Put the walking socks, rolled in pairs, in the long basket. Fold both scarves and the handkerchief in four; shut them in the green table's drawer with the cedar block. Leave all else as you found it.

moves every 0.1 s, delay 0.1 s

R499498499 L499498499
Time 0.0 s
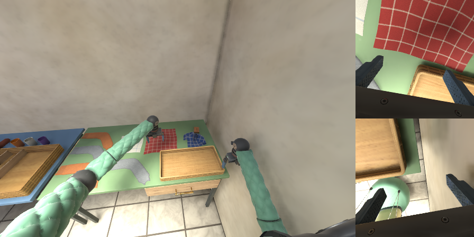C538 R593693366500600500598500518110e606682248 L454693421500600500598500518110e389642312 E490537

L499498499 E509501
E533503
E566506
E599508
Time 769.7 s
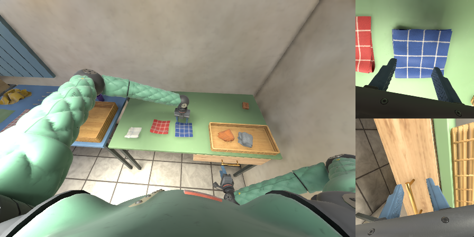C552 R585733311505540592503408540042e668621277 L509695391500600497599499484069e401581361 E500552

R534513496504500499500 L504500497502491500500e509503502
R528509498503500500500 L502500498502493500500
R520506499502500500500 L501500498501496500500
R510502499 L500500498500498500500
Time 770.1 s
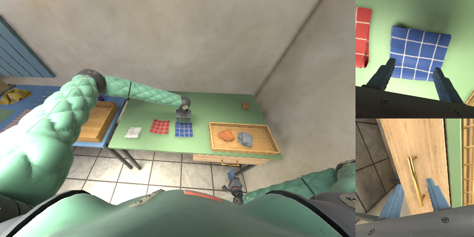C552 R599738310505535594502406535042e670619273 L510696391500600500600500496069e402581362 E500552

hold
hold
hold
hold
R499500502
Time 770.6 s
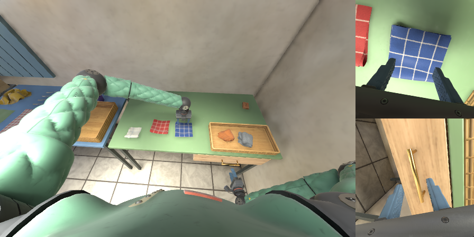C552 R601739310505535594502406534042e670619273 L510696390500600500600500497069e402581362 E500552

R499501505
R499501508
R500502510
R500503513501501500500
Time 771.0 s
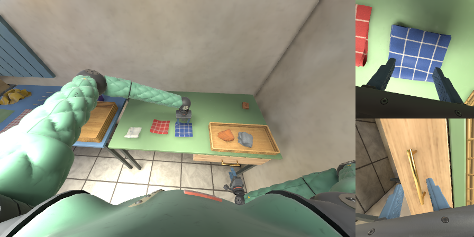C552 R600740313505535594502406534042e670619274 L510696390500600500600500497069e402581362 E500552

R500503514501501500497
R500503514e495501510
R500503515500500500495
R500503515
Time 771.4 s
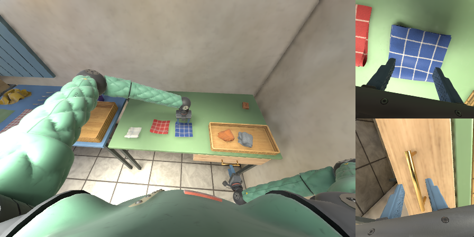C552 R601742319506534594502406534037e668620277 L510696390500600500600500497069e402581362 E500552

R500504513
R500503513
R500503511500500499496
R500502509
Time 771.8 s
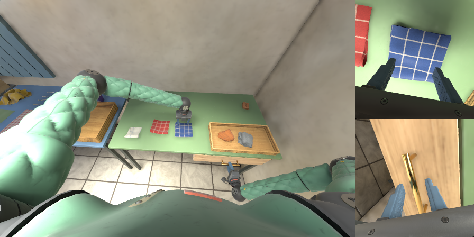C552 R601744325506534594502406534033e667621278 L510696390500600500600500497069e402581362 E500552

R499501506
hold
hold
R500498499500500500466
